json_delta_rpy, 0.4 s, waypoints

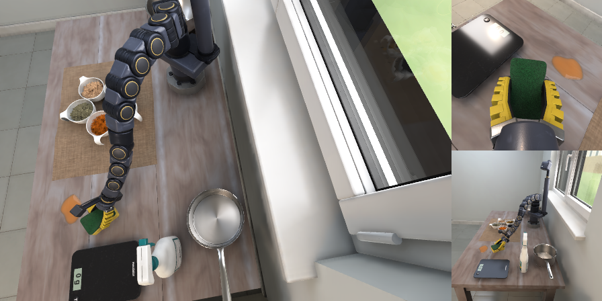R 609 148 74, 77 -13 -62, -16 -99 1, 48. Camera 389 504 775, -26 -21 -94, -58 81 -2

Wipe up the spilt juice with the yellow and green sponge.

{"arm": {"position": {"x": 57.1, "y": -55.9, "z": -31.1}, "rotation": {"roll": 0.3, "pitch": 2.6, "yaw": -0.1}, "grip": 0.50}}
